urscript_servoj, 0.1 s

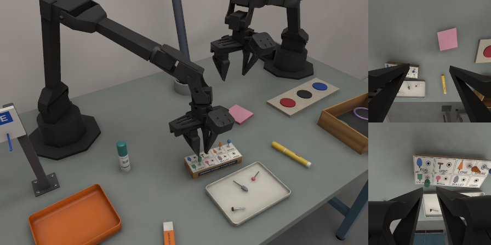R joints 46 16 98 -12 57 50, 396 -173 78, 24 -1 -97, -4 100 -2, 22. L joints 65 37 39 -1 103 64, 282 -3 200, 2 -1 -100, 1 100 -1, 66. Camera 842 -463 596, -69 37 -62, 48 88 -1
servoj([0.8073, 0.2874, 1.7066, -0.2181, 1.0009, 0.8709]) # right
rq_move(172) # right
servoj([1.1370, 0.6465, 0.6814, -0.0131, 1.7994, 1.1248]) # left
rq_move(0) # left

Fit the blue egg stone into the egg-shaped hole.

servoj([0.8152, 0.3062, 1.6712, -0.1707, 1.0096, 0.6617]) # right
